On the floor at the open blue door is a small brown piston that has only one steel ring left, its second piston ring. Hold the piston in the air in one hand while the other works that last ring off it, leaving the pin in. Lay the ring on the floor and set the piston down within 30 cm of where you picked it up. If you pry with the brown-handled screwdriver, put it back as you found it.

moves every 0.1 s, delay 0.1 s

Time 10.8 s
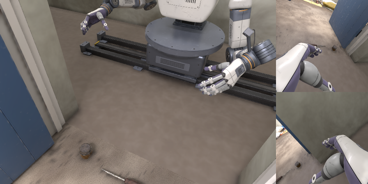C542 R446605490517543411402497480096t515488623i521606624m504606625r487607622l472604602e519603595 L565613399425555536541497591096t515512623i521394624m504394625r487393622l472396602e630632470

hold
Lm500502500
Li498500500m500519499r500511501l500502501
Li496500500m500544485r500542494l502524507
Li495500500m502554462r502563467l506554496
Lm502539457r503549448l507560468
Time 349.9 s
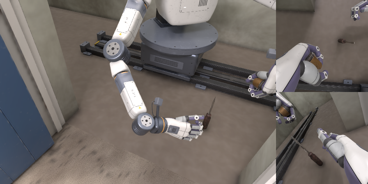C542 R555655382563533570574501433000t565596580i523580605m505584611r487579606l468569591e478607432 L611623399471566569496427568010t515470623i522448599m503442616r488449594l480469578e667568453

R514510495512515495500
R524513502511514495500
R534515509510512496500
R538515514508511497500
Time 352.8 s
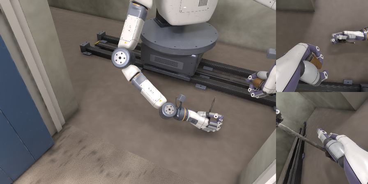C542 R589666400586508550548515414000t565596580i523580605m505584611r487579606l468569591e484624449 L611623399471566569496427568010t515470623i522448599m503442616r488449594l480469578e667568453

hold
Ri500488492m500486492r501488492l500501501
Ri500490491m500489490r500490490l499507505
Ri500491490m500490489r500491490
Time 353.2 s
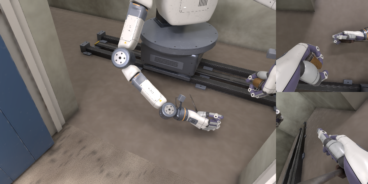C542 R589666400586508550548515414000t565596580i523565596m505568602r488563597l469563588e484624449 L611623399471566569496427568010t515470623i522448599m503442616r488449594l480469578e667568453

Ri500493490m500492489r500492489
Ri500494490m500493489r500494489
Ri500494490m500493488r500494489
Ri500494489m500493488r500494489
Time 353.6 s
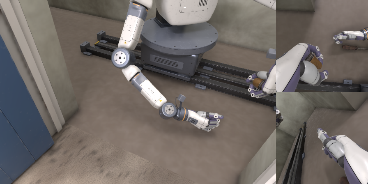C542 R589666400586508550548515414000t565596580i522555582m505556586r488553581l469567591e484624449 L611623398471566569496427568010t515470623i522448599m503442616r488449594l480469578e667568453

Ri500495489m500494488r500494488
Ri500497494m500496493r500496493l500496496
Rt499500500i500501500m501500500r501500500
Rt497501500i500500499m500500499r500500499l501496497
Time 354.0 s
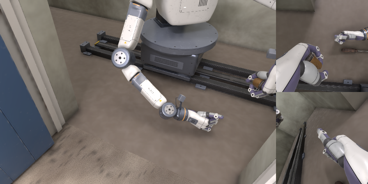C542 R589666400586508550548515414000t565596580i522550571m505549574r488546569l469566589e484624449 L611623398471566569496427568010t515470623i522448599m503442616r488449594l480469578e667568453

Rt496502500r500500499l501496498
Rt495502499i500500498l501496497
Rt496502499i500500498m500500497r500500498l500496497
Rt496501499i500500498l500497497
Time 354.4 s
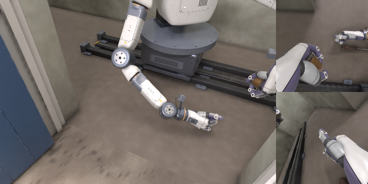C542 R589666400586508550548515414000t559598579i522550570m505549573r488546569l470559584e484624449 L611623398471566569496427568010t515470623i522448599m503442616r488449594l480469578e667568453

Rt497501499i500500497m500500496r500500497l500498498
Rt497501499i500500497m500500496r500500497l500498499
Ri500500497r500500497l500498499
Rt498501500i500500497m500500497r500500497
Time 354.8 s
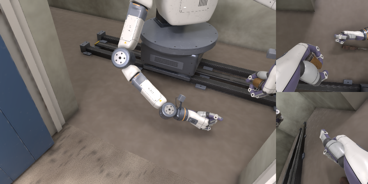C542 R589666400586508550548515414000t556599578i522550567m505550568r488547566l470557582e484624449 L611623398471566569496427568010t515470623i522448599m503442616r488449594l480469578e667568453

Ri500500497m500500497r500500497l500499499
Ri500500497m500500497r500500497l500499499
Ri501500497m500501497r500500497l500499499
Rm500501497l500499499
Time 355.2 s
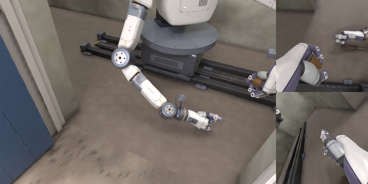C542 R589666400586508550548515414000t554600578i523550563m505550564r488547561l470555581e484624449 L611623398471566569496427568010t515470623i522448599m503442616r488449594l480469578e667568453

Ri500501497m500501497r500501498l500499499
Ri500501497m500501497r500501498l500499499
Rm500501497r500501497l500499499
Ri500501497m500501497l501499499
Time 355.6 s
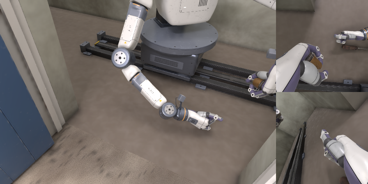C542 R589666400586508550548515414000t554600578i523549561m505549562r488547559l470553580e484624449 L611623398471566569496427568010t515470623i522448599m503442616r488449594l480469578e667568453

Ri500501497m500501497l501499499
Ri500501497m500501497r499501497l500499499
Ri500501497m500501497l500499499
Ri500501497m500501497r500501497l500499499
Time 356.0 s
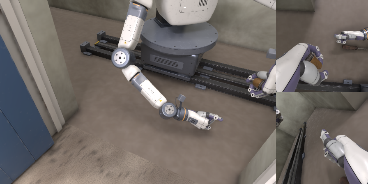C542 R589666400586508550548515414000t554600578i523548559m505548560r488546558l471552578e484624449 L611623398471566569496427568010t515470623i522448599m503442616r488449594l480469578e667568453

Rm500501497r500501497l500499498
Ri501501497m500501497r500501497
Rm500501497r500501497l500499498
Rm500501497r500501497
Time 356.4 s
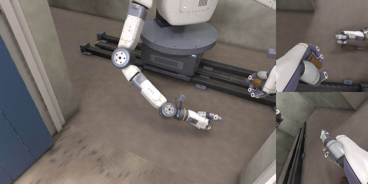C542 R589666400586508550548515414000t554600578i523547556m505547558r488545555l471551576e484624449 L611623398471566569496427568010t515470623i522448599m503442616r488449594l480469578e667568453

Ri500502499m500501497l500499498
Rm500501497r500501497
Rm500501497
Rm500501497r500501497l500499498
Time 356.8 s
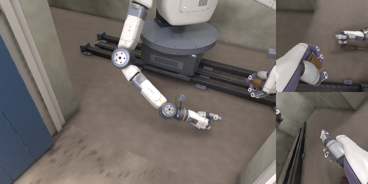C542 R589666400586508550548515414000t554600578i523547556m505546556r488544553l471550574e484624449 L611623398471566569496427568010t515470623i522448599m503442616r488449594l480469578e667568453

Rm500501497
Rr499501497
Rm500502498l500499498
Rr500501497
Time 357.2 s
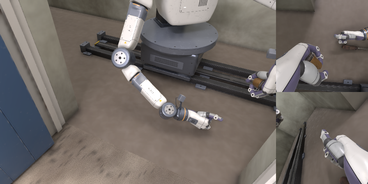C542 R589666400586508550548515414000t554600578i523547556m505545554r488543551l471549572e484624449 L611623398471566569496427568010t515470623i522448599m503442616r488449594l480469578e667568453

hold
Rr500501497l500499498
hold
Rr500501498
Rr500502498l500499498
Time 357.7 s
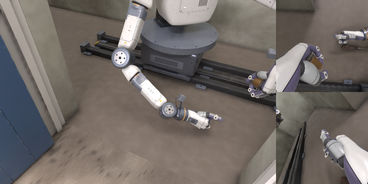C542 R589666400586508550548515414000t554600578i523547556m505545553r488542548l471548569e484624449 L611623398471566569496427568010t515470623i522448599m503442616r488449594l480469578e667568453

Rr500502498
hold
Rl500500498
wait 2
Rl500500499
Rl500500499
Rl500500499
Rl500500499
Rl500500499
Rl500500499
Rl500500499
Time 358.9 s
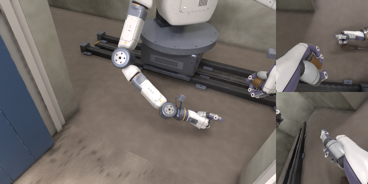C542 R589666400586508550548515414000t554600578i523547556m505545553r488542547l471547564e484624449 L611623398471566569496427568010t515470623i522448599m503442616r488449594l480469578e667568453

Rl500500499
Rl500500499
Rl500500499
Rl500500499
Rl500500499
R501499499l500500499 L501499499
R506495494497502502500l500500499 L507494497
R512490489494504504500l500500499 L512489494
R517484483491506505500l500500499 L516485491
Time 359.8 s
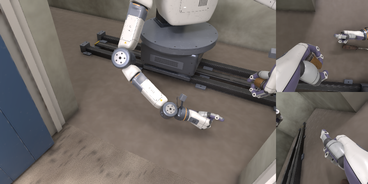C542 R591665399587511548546514412000t554600578i523547556m505545553r488542547l471547562e484624449 L613621398471566569496427568010t515470623i522448599m503442616r488449594l480469578e667568453

R520481479489508507500l500500499 L517485490
R521478479487510509500 L515487492
R519478480487511510500l499500499e498481476 L510491495
R516480482488510511500 L505495497
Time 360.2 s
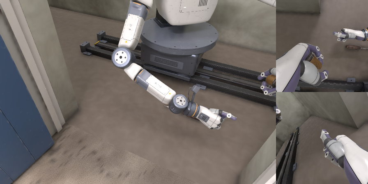C542 R599657390590527534535503406000t554600578i523547556m505545553r488542547l471547560e485621443 L619616394471566569496427568010t515470623i522448599m503442616r488449594l480469578e668564453

R512482485488510512500l500500499 L502498499
R507484488489510513500l500500499
R503486490490510514500l500500499e500465469
R498489491491510514500l500500499e501466473
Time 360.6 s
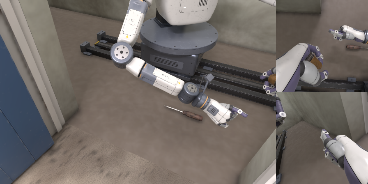C542 R603651384587546516522492403000t554600578i523547556m505545553r488542547l470547559e484609431 L620615394471566569496427568010t515470623i522448599m503442616r488449594l480469578e668564453

R494492495491509515500l500500499
R490493496492509516500l500500499
R487495498493509516500l500500499
R484497499494509516500l500500499
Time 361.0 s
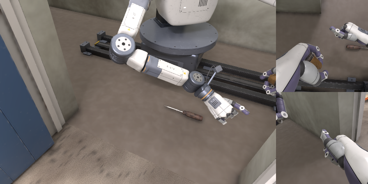C542 R601648381578562500512484402000t554600578i523547556m505545553r488542547l470547558e484596421 L620615394471566569496427568010t515470623i522448599m503442616r488449594l480469578e668564453

R483499502497509516500l500500499e503482490
R487505506503511513500l500500499e508488492
R492511511507513510500l500500499e512496494
R494515515510514508500l500500499
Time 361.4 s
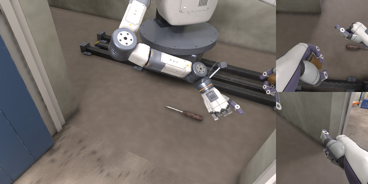C542 R593650382561578487500484401000t554600578i523547556m505545553r488542547l471547557e486589417 L620615394471566569496427568010t515470623i522448599m503442616r488449594l480469578e668564453

R492515517511514509500l500500499
R489514519511513510500l500500499
R487514521510513511500
R486513522509512512500l500500499e514504498
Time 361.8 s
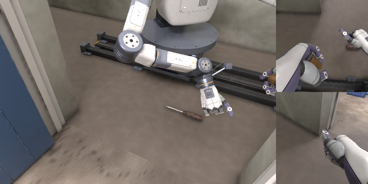C542 R589656389547587489482497402000t554600578i523547556m505545553r488542547l471547556e491591416 L620615394471566569496427568010t515470623i522448599m503442616r488449594l480469578e668564453

R483511523508512514500e514503498
R481508524507510515500l500500499e514502498
R480507525507510516500
R479506524506509516500l500500499
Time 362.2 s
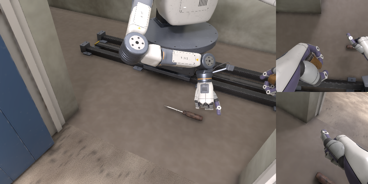C542 R581661399528596492466502406000t554600578i523547556m505545553r488542547l471547555e496592416 L620615394471566569496427568010t515470623i522448599m503442616r488449594l480469578e668564453

R479504522505508515500
R481504519504506513500
R484505515503505512500l500500499e509503500
R488505511502503509500
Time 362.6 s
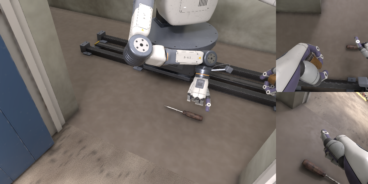C542 R571663408508600497456501410000t554600578i523547556m505545553r488542547l471547555e500595416 L620615394471566569496427568010t515470623i522448599m503442616r488449594l480469578e668564453

R492503507502502507500
R495502504l500500499
hold
hold
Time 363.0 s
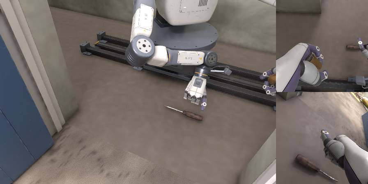C542 R568664411499600499454499411000t554600578i523547556m505545553r488542547l471546554e502596417 L620615394471566569496427568010t515470623i522448599m503442616r488449594l480469578e668564453

Rl499500499
hold
Rt503498501i500497499m500501497r500502498
Rt515484511i498486518m500494506r500498501
Rt516453531i497495549m500498541r501489525l503493511
Rt492422543i498532567m500535570r501509564l505497536
Rt452413534i501567548m499565561r500557572l505524552
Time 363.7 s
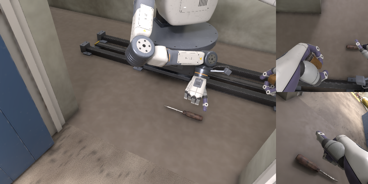C542 R568664411499600499454499411000t568582592i520532578m505536565r488536552l471543555e502596417 L620615394471566569496427568010t515470623i522448599m503442616r488449594l480469578e668564453

Rt450437516i502562518m499562529r499568547l495562537
Rt468466500i499532499r499548512l498559513
Rt490483496i499512497m500512499l503531496
Rt493492497r499512498l502511495
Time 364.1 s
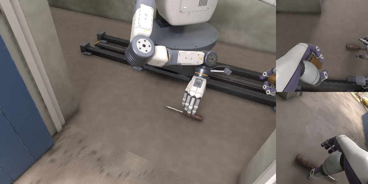C542 R568664411499600499454499411090t522496626i522601626m504602626r488594624l470593608e502596417 L620615394471566569496427568010t515470623i522448599m503442616r488449594l480469578e668564453

Ri500505498
Rl500506497
hold
hold
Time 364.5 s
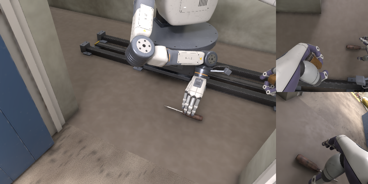C542 R568664411499600499454499411096t516488623i521603625m504606626r487605622l472602603e502595417 L620615394471566569496427568010t515470623i522448599m503442616r488449594l480469578e668564453

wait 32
R501505500t500518502i500491500m500488500r500489500l500491505
R501511501
R501517501t500516501i501490499m500489499r500490499l500491504
R501520500499501500500t500512500i501492499m500489500r500489500l501491503
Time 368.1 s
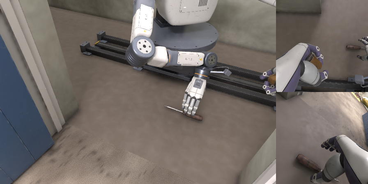C542 R568666411499600499454499411079t515501624i520594626m504597626r487597622l472597606e502597417 L620615394471566569496427568010t515470623i522448599m503442616r488449594l480469578e668564453

R501522500t500505500i500489500m500488500r500488500l501491502e506508504
R501521500t500505500i500494500m500489500r500489500l500491501
R500519500i500495500m500495500r500495500
R500516501t500503500i500498500m500500499r500497500
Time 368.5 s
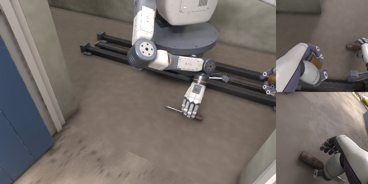C542 R569675411499600498453498412057t515511625i521583625m504583625r487584622l473585609e504600419 L620615394471566569496427568010t515470623i522448599m503442616r488449594l480469578e668564453

R500511500t500513498i500492499m500498499
R500508500t500503500i500498500m500498500
Rt500497500i500501500m500499501
hold
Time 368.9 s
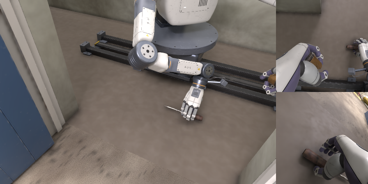C542 R569680411499600498453498412044t515520624i521577625m504580625r487581622l472583609e505603420 L620615394471566569496427568010t515470623i522448599m503442616r488449594l480469578e668564453

hold
R500500500
hold
R500501500
R500502500
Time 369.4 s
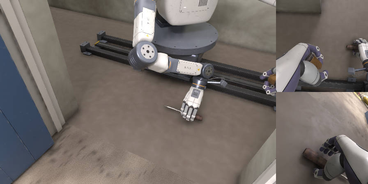C542 R569680411499600498453498412052t515514624i521580625m504581626r487581622l472583609e505603421 L620615394471566569496427568010t515470623i522448599m503442616r488449594l480469578e668564453

R500503500
R500503500
R501503499
R501504499
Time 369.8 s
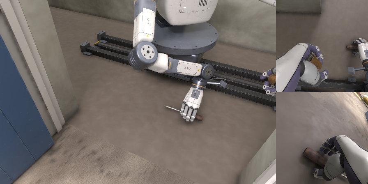C542 R569681411499600498453498412052t515514624i521580625m504581626r487581622l472583609e505603421 L620615394471566569496427568010t515470623i522448599m503442616r488449594l480469578e668564453

R500504500501499500500
R500504500
R500500500500500500500
hold
